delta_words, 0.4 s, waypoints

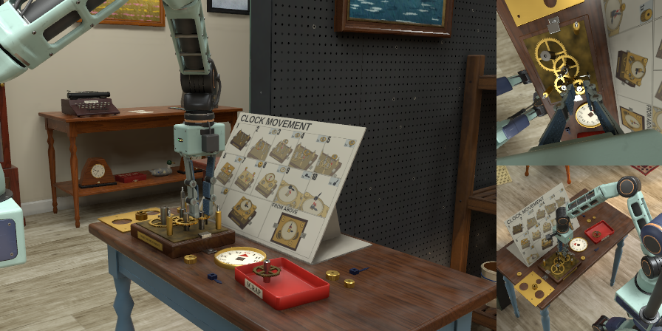R -102 311 1121, 1 100 1, 78 -1 62, 23. Base. Camera 395, 0 19 98, 100 -1 0

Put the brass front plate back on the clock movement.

R left 6 up 57 away 4 cw 2 B500500500
